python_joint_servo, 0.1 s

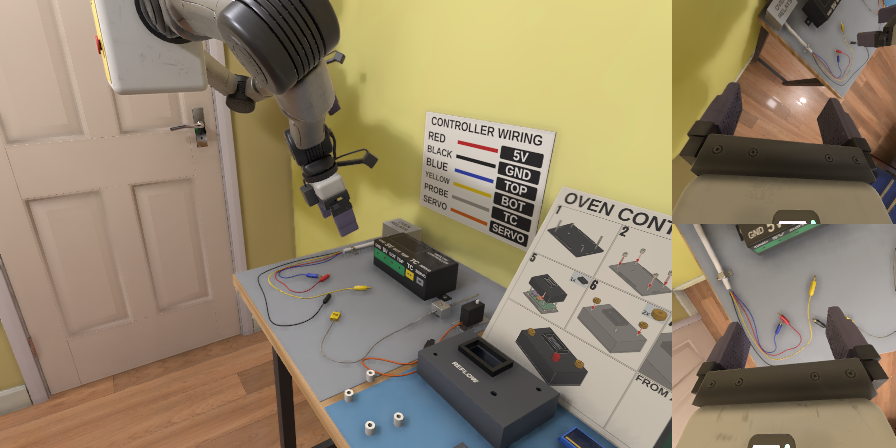R joints 11 84 -64 137 20 -58 84, 267 -373 148, 34 -5 -94, -16 -99 -1, 94. L joints 50 27 -58 121 -117 79 19, 426 -11 326, 11 -59 -80, -87 -45 21, 94. Torso joints 572. Base. Camera -116 -1053 460, 45 81 -38, 87 -49 -1
right.servo_j([0.192, 1.463, -1.121, 2.390, 0.345, -1.007, 1.467])
right.gripper.move(0.094)
left.servo_j([0.865, 0.463, -1.010, 2.111, -2.034, 1.374, 0.327])
left.gripper.move(0.094)
torso.move(0.572)
base.move(0.000, 0.000, 0.000)

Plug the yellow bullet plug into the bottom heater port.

right.servo_j([0.191, 1.461, -1.120, 2.388, 0.369, -1.030, 1.484])
